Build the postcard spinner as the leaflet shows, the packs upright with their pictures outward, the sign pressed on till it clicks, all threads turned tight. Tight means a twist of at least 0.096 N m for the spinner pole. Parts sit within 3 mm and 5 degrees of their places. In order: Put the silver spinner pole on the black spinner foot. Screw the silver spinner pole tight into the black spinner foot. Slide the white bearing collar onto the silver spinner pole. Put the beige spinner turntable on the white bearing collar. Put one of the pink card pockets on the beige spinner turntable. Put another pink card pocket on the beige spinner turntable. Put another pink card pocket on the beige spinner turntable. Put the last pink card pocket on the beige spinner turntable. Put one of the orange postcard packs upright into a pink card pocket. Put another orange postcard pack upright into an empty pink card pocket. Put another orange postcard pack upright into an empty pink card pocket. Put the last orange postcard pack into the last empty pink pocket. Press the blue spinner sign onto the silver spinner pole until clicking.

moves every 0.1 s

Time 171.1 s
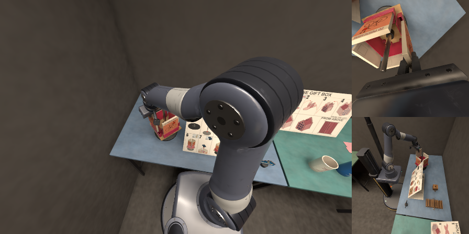C553 R463633351479593530418500442010e521532279 E510553

R501501500
hold
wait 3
R502499499
R503499499
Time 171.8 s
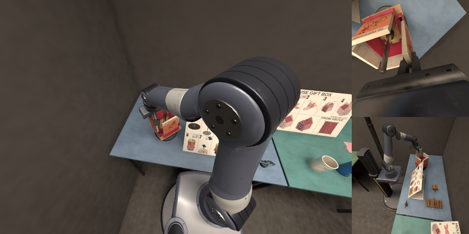C553 R463634351479593530418500442010e521532279 E510553

R503499500
hold
hold
hold
R501502499
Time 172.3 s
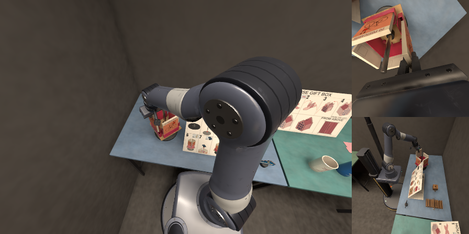C553 R463634351479593530418500442010e521532279 E510553

R501505499
R501506499500500499500
R501505499
hold
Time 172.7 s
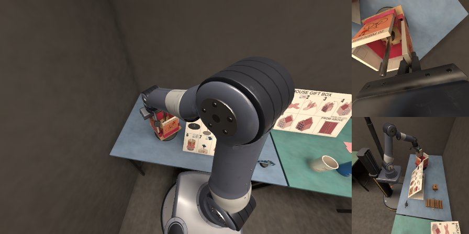C553 R463637351480593530418501442010e520532280 E510553

hold
R501499500
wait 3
R504501501500499501500
R506504503
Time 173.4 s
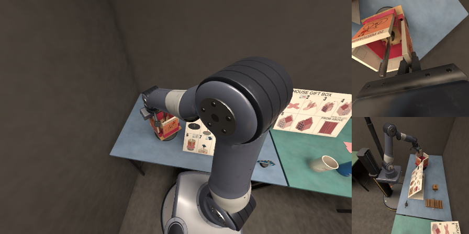C553 R464637351479593530419500442010e520533280 E510553

R506507503500500501500
R503509501
R502510500
R501512499
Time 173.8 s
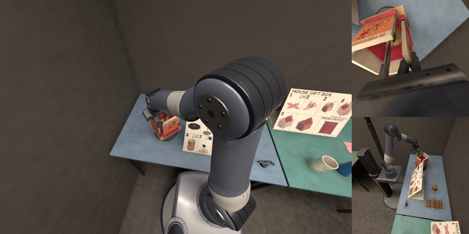C553 R465641352478593529419500442010e519533282 E510553

R501514500
R501514499
R501512499
R501510499
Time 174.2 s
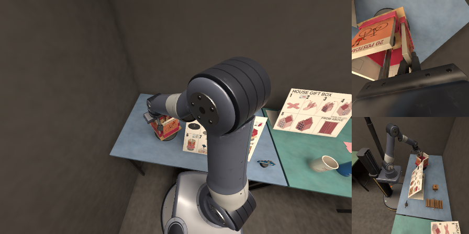C553 R465647352478593530419500442010e517535286 E510553

R501506499
hold
hold
hold
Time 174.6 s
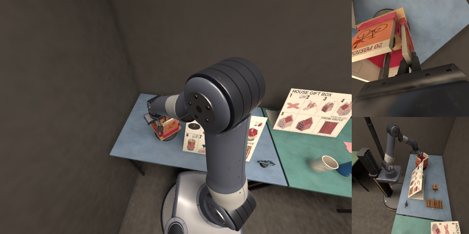C553 R465649352479593530419500442010e516536286 E510553

hold
hold
R501500500500500500518
hold
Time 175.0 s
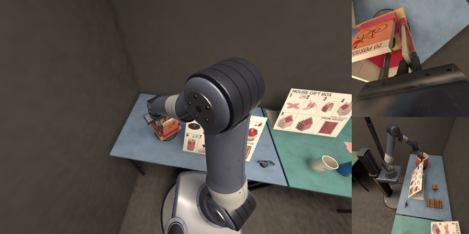C553 R465649352479593529419500442012e516536286 E510553

hold
hold
R501498499
R503489496
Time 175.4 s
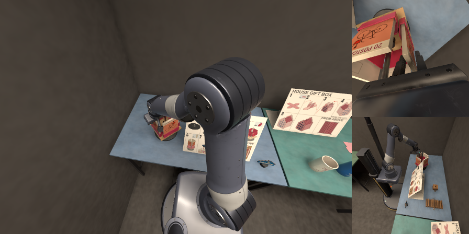C553 R465649352479593529419500442028e516536286 E510553

R506480493
R508473490
R510470489
R520471487500498499500
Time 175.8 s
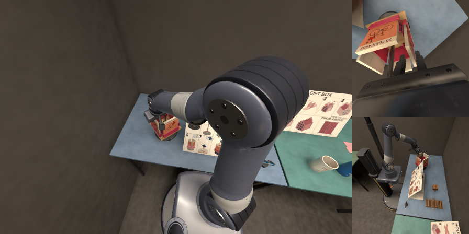C553 R469637348478593530419500442028e522531278 E510553

R532476486500497498500
R542486486500497497500
R549496486501496496500
R552504486502495496500
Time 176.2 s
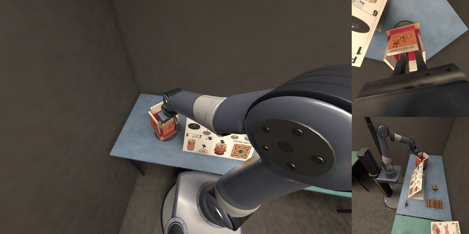C553 R484632343481594529422503438028e532528267 E510553

R553508487502495495500
R552511487502496493500
R551512488502495492500
R551513488502495492500
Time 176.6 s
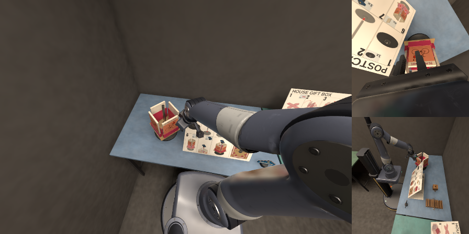C553 R509637337487594531429513431028e538526259 E510553

R551514488502495492500
R551515487502494491500
R551515486501494491500
R552515486501494490500
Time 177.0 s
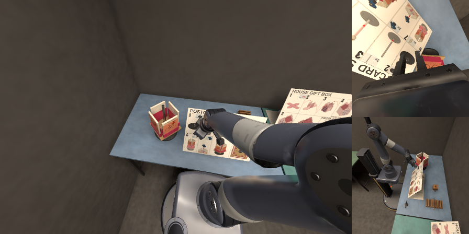C553 R531643331495594533437522426028e540526254 E510553

R551515487501494490500
R552515486500494490500
R552515486499494490500
R551515486499494489500
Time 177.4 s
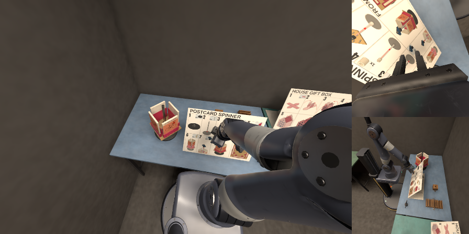C553 R553650325505594533448531420028e540526255 E510553

R552515485498494489500
R552515485497494490500
R552515485496494490500
R552515485494494491500
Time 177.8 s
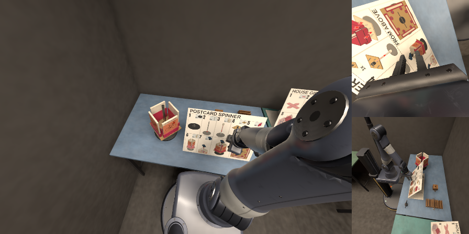C553 R574656319515594530460533414028e544527263 E510553

R553514486493495491500
R553514486493495491500
R553514486492495492500
R553514485490496493500
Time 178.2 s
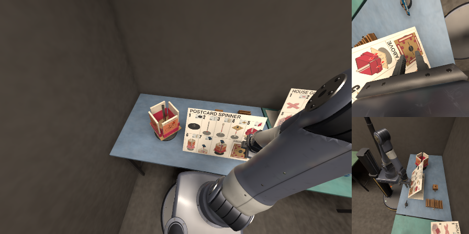C553 R596663312524595520471527408028e556530272 E510553

R553515485489497494500
R553515486488497494500
R552514487487497495500
R546513489487498496500
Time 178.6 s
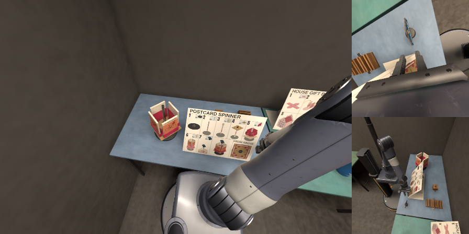C553 R618669306530595505477512404028e571536279 E510553

R538512491487500497500
R527510494490500498500
R515506497494500499500
R507503499497500499500
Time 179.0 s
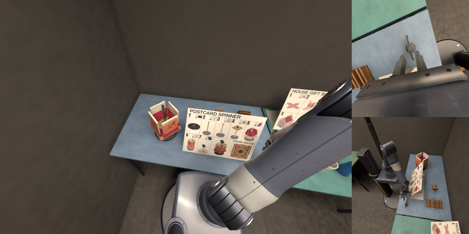C553 R627673304531595493477500403028e579541284 E510553

hold
hold
hold
hold
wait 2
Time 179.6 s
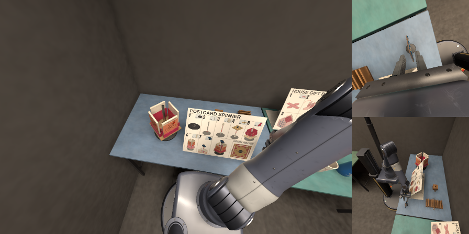C553 R628673304532594492477500403028e580541285 E510553

R498500500
hold
R499500500
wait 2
R504510499500500500496
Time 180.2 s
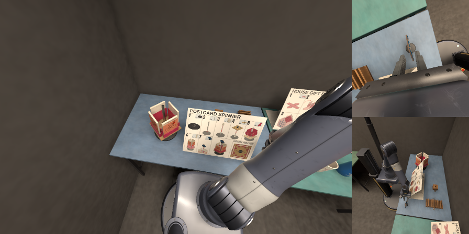C553 R627673304532594492477500403028e579541285 E510553

R508521499
R510527498
R509526498
R507523498
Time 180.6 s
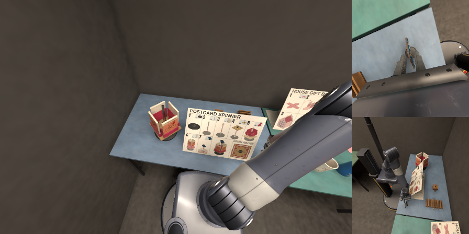C553 R631684304532594492477500403024e588549289 E510553

R505518498
R503510499
hold
R500500500
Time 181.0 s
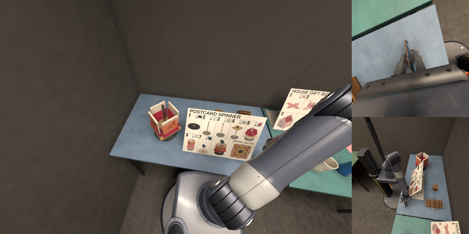C553 R632689303532594492477500403024e592553291 E510553

hold
R500499500500500500476
hold
hold
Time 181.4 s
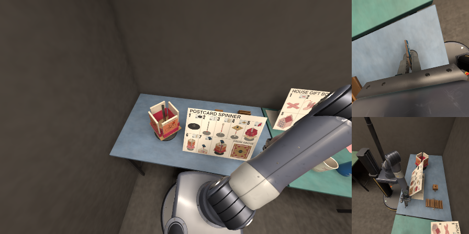C553 R633689303532594492477500403005e592553291 E510553

hold
hold
hold
R499498499
R496489499
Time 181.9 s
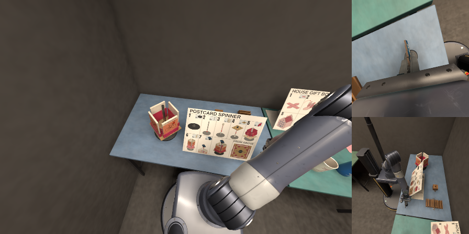C553 R632688303532594492477500403004e592553291 E510553

R491479499500499500500
R479471500500497500500
R467467500500496500500
R459466502500495500500
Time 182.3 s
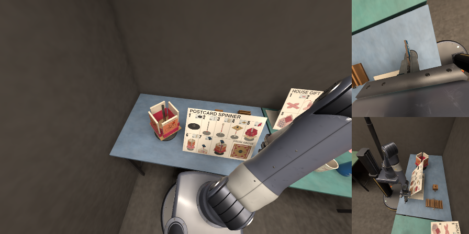C553 R622675303533594494481500402004e581543286 E510553

R456467504500494500500
R456469507500494500500
R455470509500494501500
R454471512500494501500
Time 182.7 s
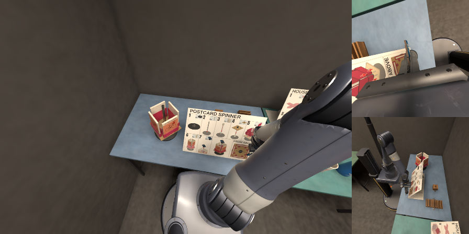C553 R605663306533594496489500401004e561532278 E510553

R454472514500493501500
R455474516500492501500
R454474517500492501500
R454475519500492500500
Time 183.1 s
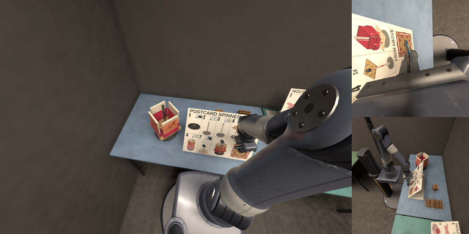C553 R583650314533594500502500400004e546527267 E510553

R454476520500492500500
R454478522500492501500
R453479523500492501500
R454480524500492501500
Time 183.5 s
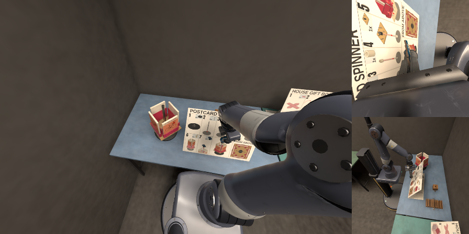C553 R566642321533594504512500401004e540526259 E510553

R454480525500491501500
R454480525500491501500
R454481525500492501500
R453482526500492500500
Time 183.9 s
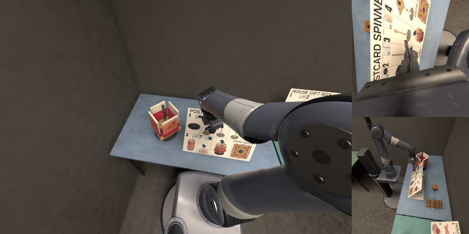C553 R543632333532594508526499404004e539527260 E510553

R453484527500491500500
R453484527500491501500
R453484527500492501500
R452485526500492501500
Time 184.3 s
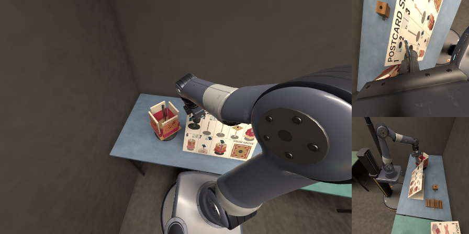C553 R522625344531594512538499408004e535527268 E510553

R452486526500492500500
R453486525500493500500
R453486524501493501500
R452487523501493501500
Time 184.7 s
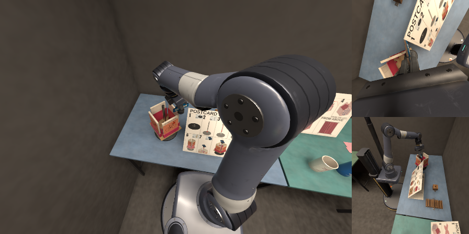C553 R501619355529594516548499412004e527530278 E510553

R452488523500493500500
R455490521500494500500
R462493517500495501500
R471497511
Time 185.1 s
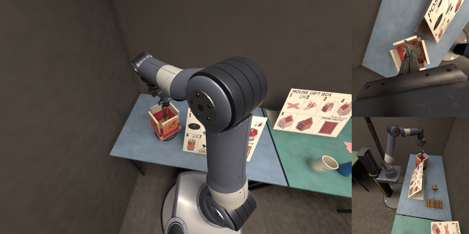C553 R483616363528595517555499417004e517536287 E510553

R482501507501498500500
R492501503501498500500
hold
hold
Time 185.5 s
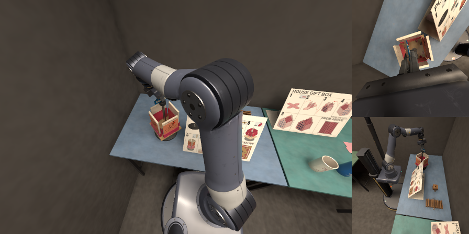C553 R479616364527594519557500418004e514537289 E510553

hold
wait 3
R502499499
hold
R502499499
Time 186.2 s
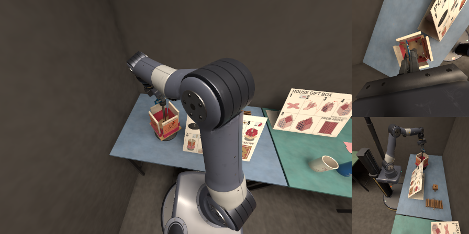C553 R479616364527594519557500418004e514537289 E510553

hold
hold
R501503498499500500500
R501507497
R501510498
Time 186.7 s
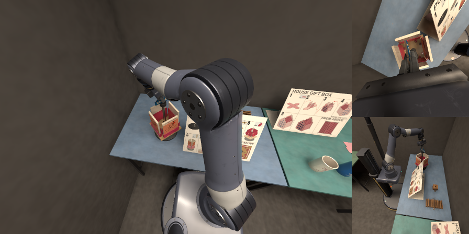C553 R480618364528595518557499418004e514537289 E510553

R501510499
R501511500
R501511499
R502511499
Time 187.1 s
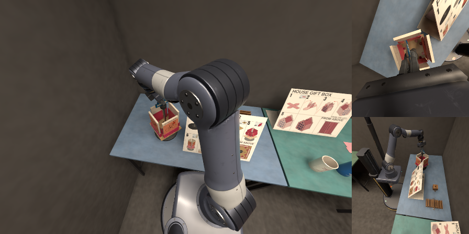C553 R479623364527594518557499418004e513538290 E510553

R502510499
R503511500
R503514500
hold
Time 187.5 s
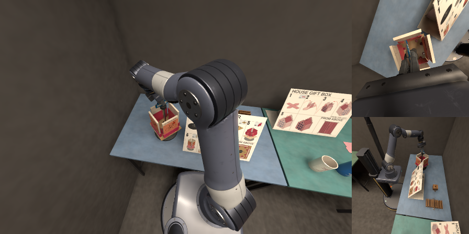C553 R479625365527594518557500418004e513539291 E510553

R503514500
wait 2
R503509500
R502505500500500500500
R502502499
R501498499
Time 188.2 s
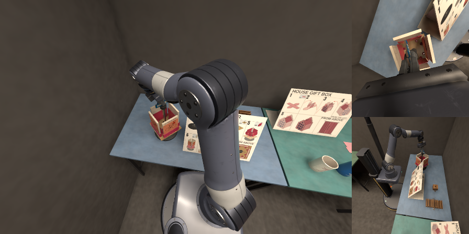C553 R479624364527594519557500418004e513538291 E510553

R501497499
hold
hold
R501497499500500500540
R501497499500500500540
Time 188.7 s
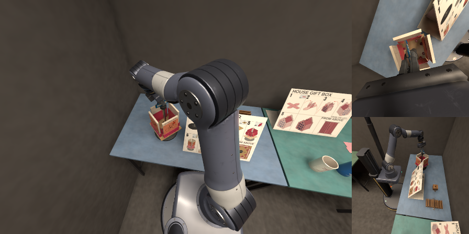C553 R480624364527594518557499418007e513538290 E510553

R501498499500500500540
R501500499500500500540
R501500499500500500535
hold
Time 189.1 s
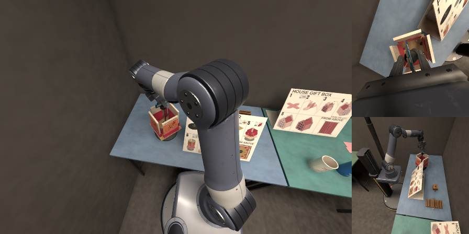C553 R480624364527594518557499418043e513538290 E510553

hold
hold
hold
hold
R500495499
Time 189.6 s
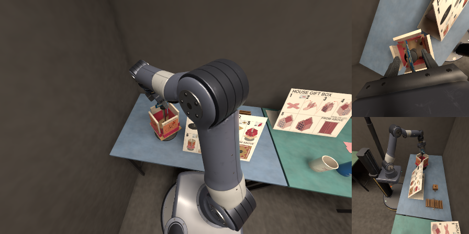C553 R480624364527594518557499418060e513538290 E510553

R497487497
R495478495
R493470494
R493466493
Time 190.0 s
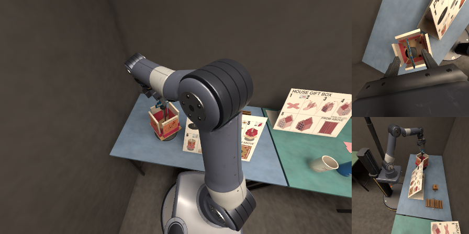C553 R477615362527594518557499418060e513537288 E510553

R492464493
R492467493
R494473494
R496480496
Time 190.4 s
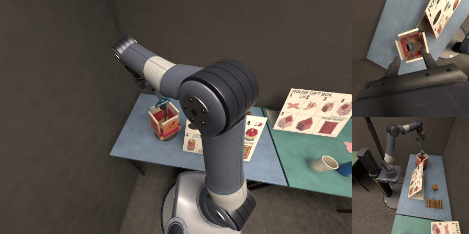C553 R474601360527594518557499418060e514536286 E510553

R498487498
R500494498
R501498499
R501499499
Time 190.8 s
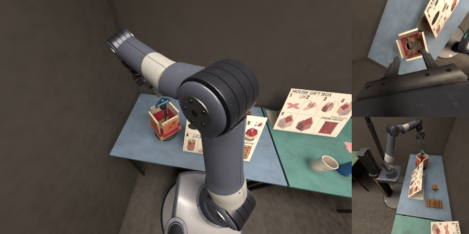C553 R473598359527594518557499418060e514536285 E510553

hold
hold
hold
hold
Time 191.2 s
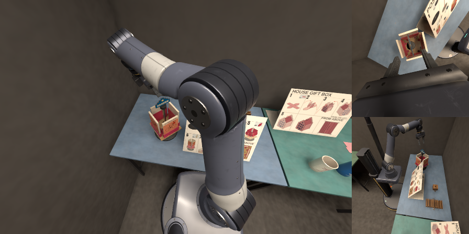C553 R473598359527594518557499418060e514536285 E510553

hold
hold
hold
hold
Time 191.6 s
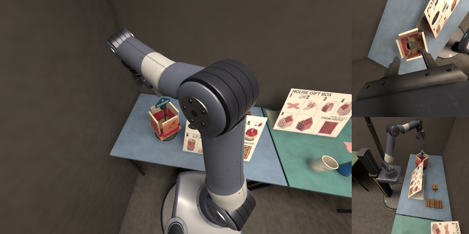C553 R473598359527594518557499418060e514536285 E510553

done
